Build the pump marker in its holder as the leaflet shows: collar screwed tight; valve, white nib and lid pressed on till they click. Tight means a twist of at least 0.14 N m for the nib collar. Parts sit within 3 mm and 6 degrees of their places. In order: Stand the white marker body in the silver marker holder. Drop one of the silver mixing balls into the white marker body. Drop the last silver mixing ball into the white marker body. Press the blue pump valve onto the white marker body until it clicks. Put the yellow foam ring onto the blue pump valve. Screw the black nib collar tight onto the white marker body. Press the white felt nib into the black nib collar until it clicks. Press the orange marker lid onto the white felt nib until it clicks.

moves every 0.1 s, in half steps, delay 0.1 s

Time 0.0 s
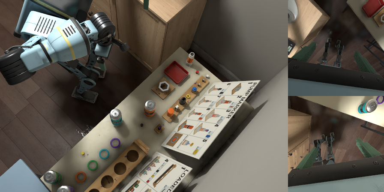C570 R472764391500600500475500403110e405711352 L516759460500600500476500403110e509720535

hold
B501498498
B502495492
B504489485
B505483477
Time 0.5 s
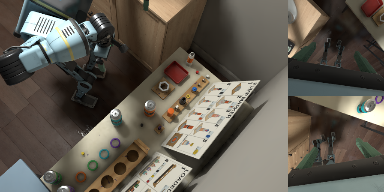C570 R471764389500600499474500404110e404711351 L516759457500600500474500403110e510720533

B507478470
B509474464
B510470460
B510467456
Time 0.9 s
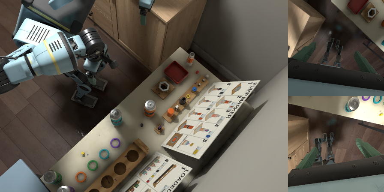C570 R462764372500600500465500406110e394711343 L514759437500600500465500406110e515720515

B511465452
B511463450
B511463449
B511463450
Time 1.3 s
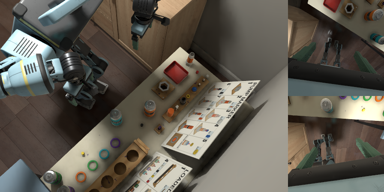C570 R447764349500600500451500413110e375711331 L507759406500600500452500412110e519720484

B511465452
B511467455
B510470459
B508474464
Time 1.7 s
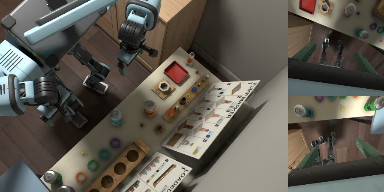C570 R429764330500600500440500420110e355711321 L496759377500600500440500420110e519720452

B507479471
B506484477
B504489484
B502494492
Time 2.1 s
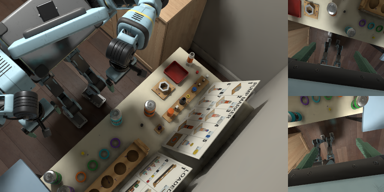C570 R417764319500600500433500426110e341711316 L488759361500600500434500425110e517720432

hold
hold
hold
hold
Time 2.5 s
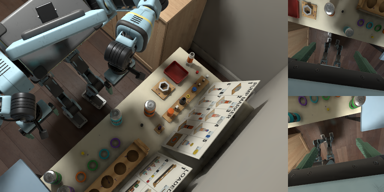C570 R416764319500600500433500426110e339711316 L487759360500600500433500426110e517720429

hold
L520504513500494500460
L544510532500486500460
L567514549500476500460
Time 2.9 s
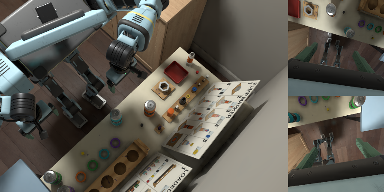C570 R415764318500600500433500426110e339711316 L490759361500600500435500424095e518720430

L581518556500470500460e535516572
L588522560500470500473e534518579
L587522562500470500500
L587524562500468500500
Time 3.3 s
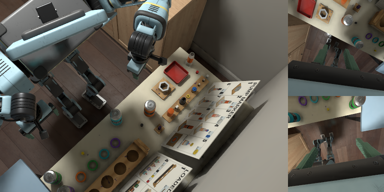C570 R416764319500600500433500426110e339711316 L507764373500600500453500412046e525724445

L588526560500468500500
L588526560500468500500e517526569
L585528561501470498500e512526564
L583530560501470498500e510528560
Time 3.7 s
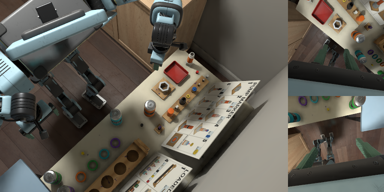C570 R416764319500600500433500426110e339711316 L526769387499600500475499403046e531731460

L584534558500468500500e509532558
L586536559500468500500e508534552
L584538558500470500500e505534549
L583542557500470500500e502532545
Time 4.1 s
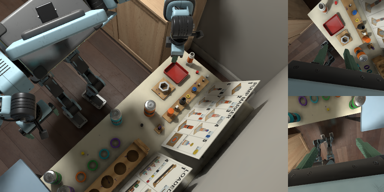C570 R416764319500600500433500426110e339711316 L544777400500600500498500400046e533737473

L579546555501468498500e502530538
L576554553501468498500e502532533
L570560548500470500500e502528526
L558562539500474500500
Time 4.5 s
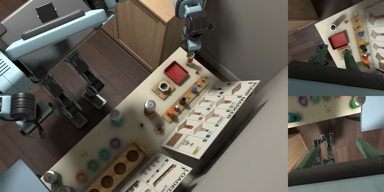C570 R416764319500600500433500426110e339711316 L561788411500600500522500402046e533744481

L543560529501476498500
L525554516501482498500
L511544509500486500500
L504526505
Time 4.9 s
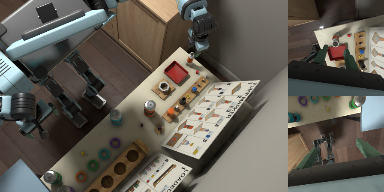C570 R416764319500600500433500426110e339711316 L569800417500600501537501407046e534750485

hold
hold
hold
L500518500
L500536500
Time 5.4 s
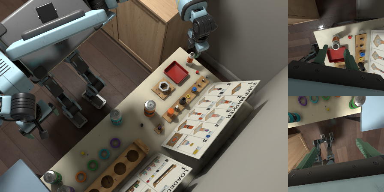C570 R416764319500600500433500426110e339711316 L570802417500600500539500408046e534751485

L500550500
L500552500498500499500
L500548500
L500536500
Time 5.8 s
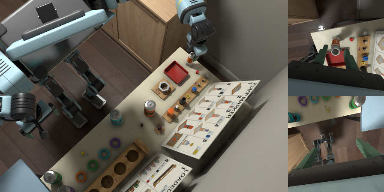C570 R416764319500600500433500426110e339711316 L570812417500600500539500408046e534755486

L500520500
hold
hold
L500500500500500500472
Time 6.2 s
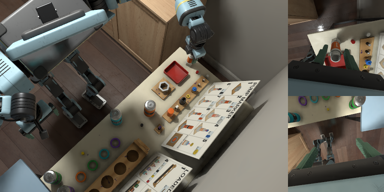C570 R416764319500600500433500426110e339711316 L570817417500600500539500408046e534757486

Le499490497
hold
L500498500
hold
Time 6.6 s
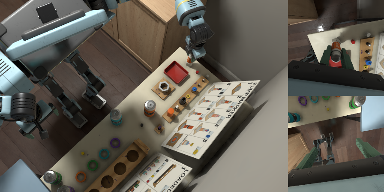C570 R416764319500600500433500426110e339711316 L570817417500600500539500408027e534755486

hold
hold
L496482495
L491466491500502500500
L481458480500506500500
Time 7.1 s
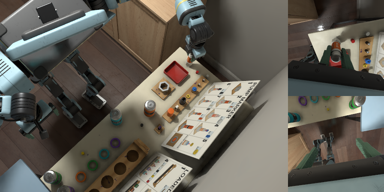C570 R416764319500600500433500426110e339711316 L569814417500600499538499408027e534755486

L471460470500508500500
L456462455503508499500
L444464441502510501500
L435470432500512500500
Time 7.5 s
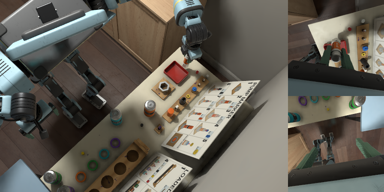C570 R416764319500600500433500426110e339711316 L561806409500600500533500406027e535752483

L431476427500512500500e504472452
L427486425500512500500e504472440
L429492426500512500500e503478437
L436504434499510502500e503488442
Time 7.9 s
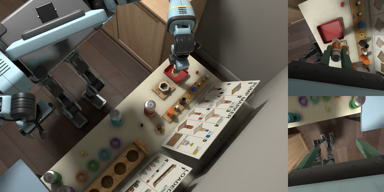C570 R416764319500600500433500426110e339711316 L546801393501600500524500403027e536746471

L449510444499508502500
L466520463500506500500
L479522479500506500500
L491516491
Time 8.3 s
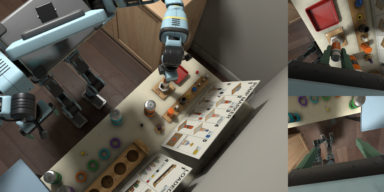C570 R416764318500600500433500426110e339710316 L537804383500600501519501402027e536745460

hold
L500500500
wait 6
L500510500500502500500
L500520500500504500500
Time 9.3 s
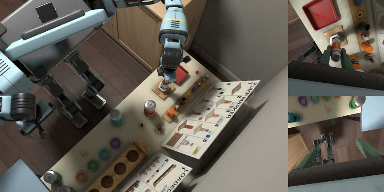C570 R416764319500600500433500426110e339710316 L536805382500600500518500402027e536745459

L500528500
L500530500
L500528500
L500524500
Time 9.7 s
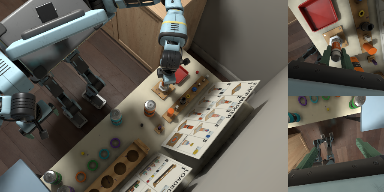C570 R416764319500600500433500426110e339710316 L536811382500600500516500401027e537748459

L500514500
hold
hold
L500498500500500500513
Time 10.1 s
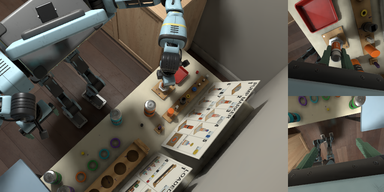C570 R416764319500600500433500426110e339710316 L536814382500600500516500401027e537749459

hold
L500500500
hold
hold
hold
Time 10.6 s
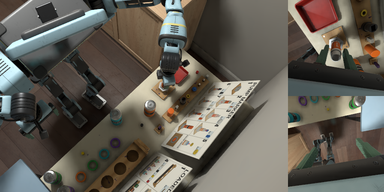C570 R416764319500600500433500426110e339710316 L536814382500600500516500401040e537749459

L500474500500494500500e496482500
L500448500500488500500
L504440500498484499500
L514452503500484500500
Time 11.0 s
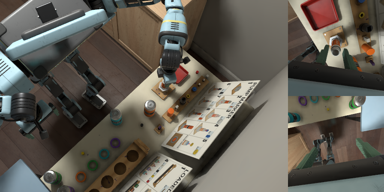C570 R416764319500600500433500426110e339710316 L536807382500600500522500402040e537746459

L536468509500484500500
L561484513500482500482
L586500518500476500500
L603514521500472500500e503510504
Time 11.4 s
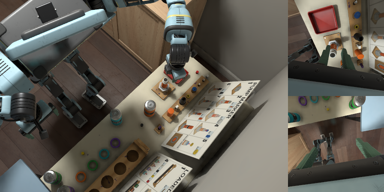C570 R416764319500600500433500426110e339710316 L546801384500600500535500406025e536745461

L609526522500472500500e503514499
L605532522500472500500e506522490
L600540521500472500500e506524481
L595546519498472499500
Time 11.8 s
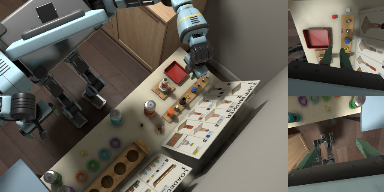C570 R416764319500600500433500426110e339711316 L568807389499600500554500416022e537748460

L581554515499474497500
L565556511501476498500
L542554507501482498500
L523544504501488498500
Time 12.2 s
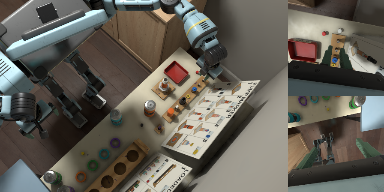C570 R416764319500600500433500426110e339711316 L584818392499600500569500427022e538755455

L511526501
L503508499498498499500
hold
hold
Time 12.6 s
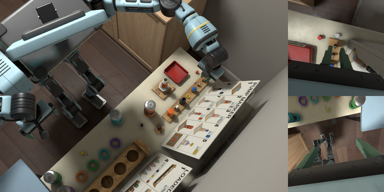C570 R416764319500600500433500426110e339711316 L586823393500600500572500430022e539758453

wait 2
L498510499
L498520499
L497524501
L500520500
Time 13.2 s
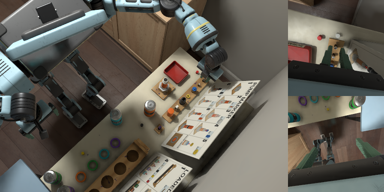C570 R416764319500600500433500426110e339711316 L586825393500600500572500430022e539759453

L500512500
hold
hold
L500500500500500500485
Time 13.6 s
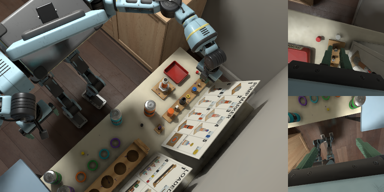C570 R416764319500600500433500426110e339711316 L586827393500600500571500430022e539760453

hold
hold
hold
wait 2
L498482499
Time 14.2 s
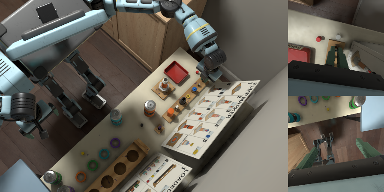C570 R416764319500600500433500426110e339711316 L586827393500600500571500430009e539760453

L494464499e499476502
L483452497
L469450494
L455450491
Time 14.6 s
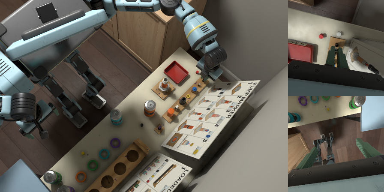C570 R416764319500600500433500426110e339711316 L584821392500600500571500430009e538756454

L442452488
L428454485
L417456484
L410460480e493470512
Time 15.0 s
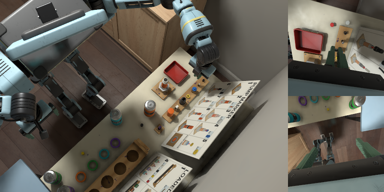C570 R416764319500600500433500426110e339711316 L572811390501600500572499430009e538751459

L408466481e493468505
L406472480
L407480482
L416490483
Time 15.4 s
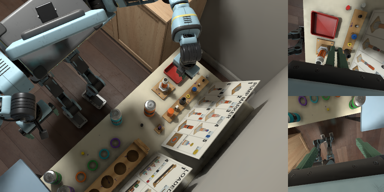C570 R416764319500600500433500426110e339710316 L552803386501600500572499430009e536745462

L430500486
L451512489
L472518493
L489514496
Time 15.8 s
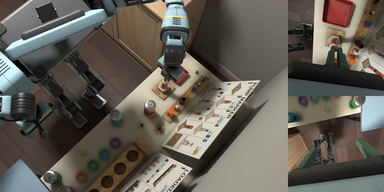C570 R416764319500600500433500426110e339710316 L537803383501600500572499430009e536743460

L497504498
L500500500
hold
L500500500502500501513
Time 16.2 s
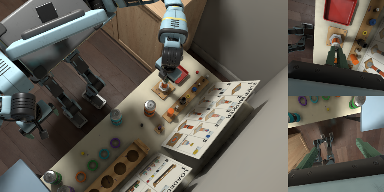C570 R416764319500600500433500426110e339710316 L536804382500600500572499430009e536744460

hold
L500500500500500500500
hold
hold
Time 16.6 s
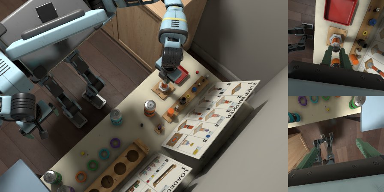C570 R416764318500600500433500426110e339710316 L536804382500600500572500430022e536744459

hold
hold
hold
hold
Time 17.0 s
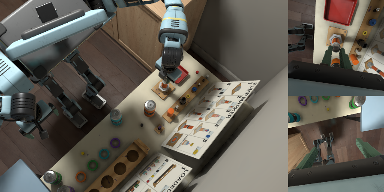C570 R416764319500600500433500426110e339710316 L536804382500600500572500430022e536744459

L502500501
L511492501
L524484502e496490503
L546488503
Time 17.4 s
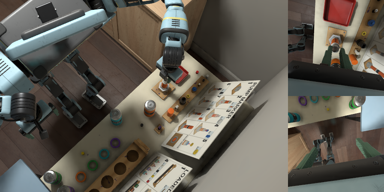C570 R416764319500600500433500426110e339710316 L537803382500600500571500430022e536744460

L570498507
L586512509
L595522510
L594530509
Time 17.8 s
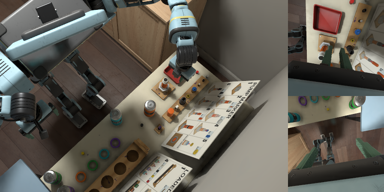C570 R416764319500600500433500426110e339711316 L553804384500600500572500430022e536745460

L589532508e504518480
L578538507
L568542506
L557546504
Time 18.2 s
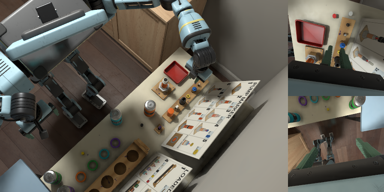C570 R416764319500600500433500426110e339711316 L571811386499600500572501430022e537750456

L546546503
L529544502
L515538502
L506522501
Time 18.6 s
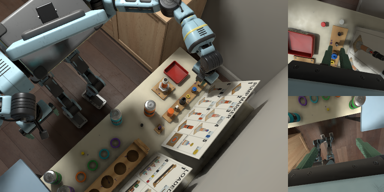C570 R416764319500600500433500426110e339711316 L579821386500600500572500430022e538756451

hold
hold
L498510499
L499520497
L501524498
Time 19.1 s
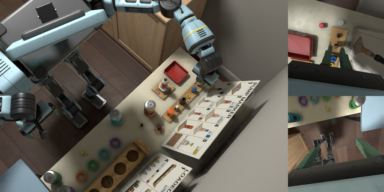C570 R416764319500600500433500426110e339711316 L580823386500600500572500430022e538758451

L500518500
L500510500
hold
L500500500
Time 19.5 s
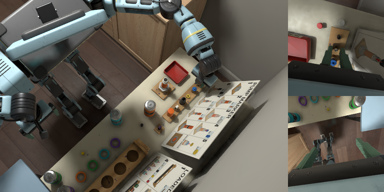C570 R416764319500600500433500426110e339711316 L580827386500600500572500430022e539760451

L500500500500500500486
hold
hold
hold
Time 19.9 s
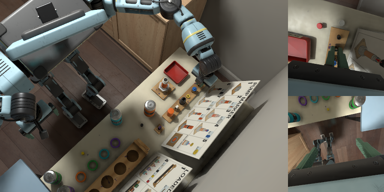C570 R416764319500600500433500426110e339711316 L580827386500600500572500430009e539760451

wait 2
L497480501
L491460500e498476508
L480446498e498468512
L467444498e496466516
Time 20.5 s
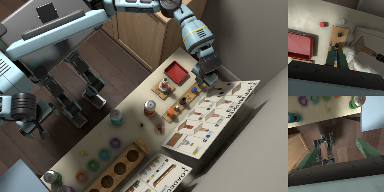C570 R416764319500600500433500426110e339711316 L578822386500600500571500430009e538757451

L450444495e495468525
L434448495e496470523
L420446492e493464526
L410456493
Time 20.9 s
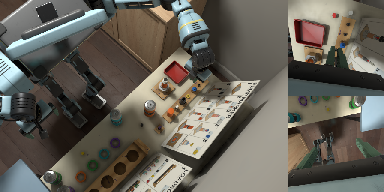C570 R416764319500600500433500426110e339710316 L567810385501600500572500430009e537750456

L404460492
L404468492
L411482492
L422496491
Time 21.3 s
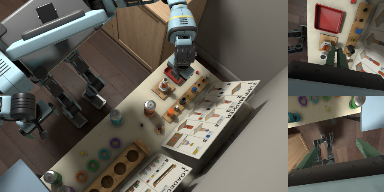C570 R416764319500600500433500426110e339711316 L546802383501600500572499430009e536745460

L444510494e497492496
L467518498e499496497
L485514498
hold
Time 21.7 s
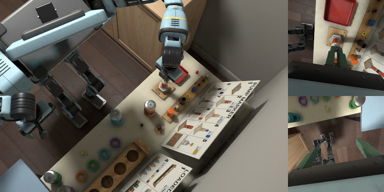C570 R416764319500600500433500426110e339711316 L536804383500600500572500430009e536743460

hold
hold
L500500500500500500513
hold
hold
